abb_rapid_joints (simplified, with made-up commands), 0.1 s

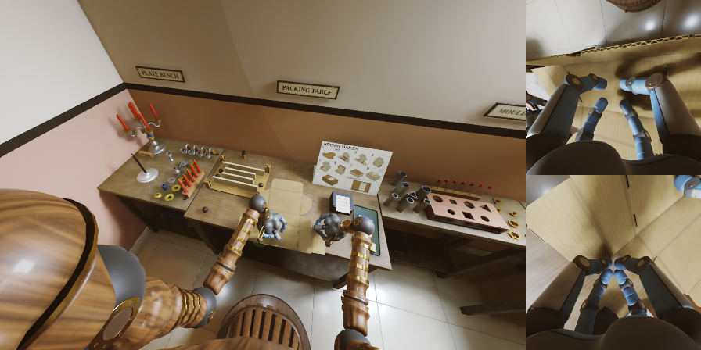R joints -19 0 28 98 31 -86 -28, 600 -179 819, 26 48 -84, 88 24 41, 12, tips 0 -17 180, 15 0 179, 0 15 179, -15 0 179. L joints -9 -1 -4 101 21 -95 -38, 517 43 809, 1 -36 -93, -60 74 -29, 39, tips 0 30 178, 29 0 179, 0 -29 179, -35 -3 180. Torso joints 512. Base. Camera 106 18 1755, 64 16 -75, 24 -97 0
T_ROB_R: MoveAbsJ [-19.0,-0.4,28.0,97.9,31.1,-86.1,-27.9], v10, fine, tool0;
T_ROB_R: g_MoveTo 12.1;
T_ROB_R: Set_thumb [0.0,-16.8,180.1];
T_ROB_R: Set_index [15.3,0.2,179.1];
T_ROB_R: Set_middle [0.0,14.9,178.9];
T_ROB_R: Set_ring [-14.6,-0.1,178.9];
T_ROB_L: MoveAbsJ [-8.7,-1.2,-3.6,101.1,20.8,-94.5,-38.2], v10, fine, tool0;
T_ROB_L: g_MoveTo 39.4;
T_ROB_L: Set_thumb [0.0,29.5,178.0];
T_ROB_L: Set_index [29.4,0.1,179.1];
T_ROB_L: Set_middle [0.0,-29.5,178.8];
T_ROB_L: Set_ring [-34.6,-3.2,180.3];
Set_torso [512.3];
Set_base [0.0,0.0,0.0];

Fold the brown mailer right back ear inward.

T_ROB_R: MoveAbsJ [-18.8,0.0,28.1,98.6,31.1,-87.3,-27.6], v60, fine, tool0;
T_ROB_R: g_MoveTo 9.9;
T_ROB_R: Set_thumb [0.0,-15.1,179.8];
T_ROB_R: Set_index [15.4,0.2,179.1];
T_ROB_R: Set_middle [-0.2,15.3,179.2];
T_ROB_R: Set_ring [-15.0,-0.2,179.1];
T_ROB_L: MoveAbsJ [-8.5,-1.5,-3.5,99.2,21.6,-92.7,-39.2], v100, fine, tool0;
T_ROB_L: g_MoveTo 56.7;
T_ROB_L: Set_thumb [0.0,47.2,185.4];
T_ROB_L: Set_index [29.4,0.1,179.4];
T_ROB_L: Set_middle [0.0,-29.4,179.1];
T_ROB_L: Set_ring [-31.6,2.8,180.3];
Set_torso [510.7];
Set_base [0.1,0.0,0.0];
